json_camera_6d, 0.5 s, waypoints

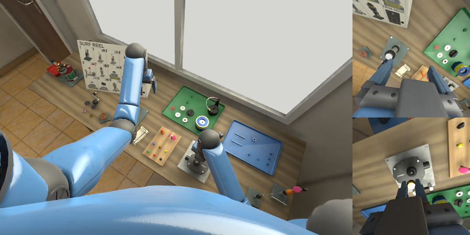R 117 187 796, 0 48 88, -78 -55 31, 23. L -160 -145 858, 0 49 87, 99 11 -6, 94. Base. Camera 896, 0 -49 -87
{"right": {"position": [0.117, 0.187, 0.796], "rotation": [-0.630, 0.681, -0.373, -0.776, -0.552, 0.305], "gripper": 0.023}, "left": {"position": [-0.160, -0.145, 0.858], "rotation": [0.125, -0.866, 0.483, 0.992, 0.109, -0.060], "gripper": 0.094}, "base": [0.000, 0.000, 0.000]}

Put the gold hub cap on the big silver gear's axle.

{"right": {"position": [0.101, 0.209, 0.811], "rotation": [-0.596, 0.704, -0.386, -0.803, -0.521, 0.288], "gripper": 0.000}, "left": {"position": [-0.160, -0.146, 0.858], "rotation": [0.125, -0.866, 0.483, 0.992, 0.109, -0.061], "gripper": 0.094}, "base": [0.000, 0.000, 0.000]}
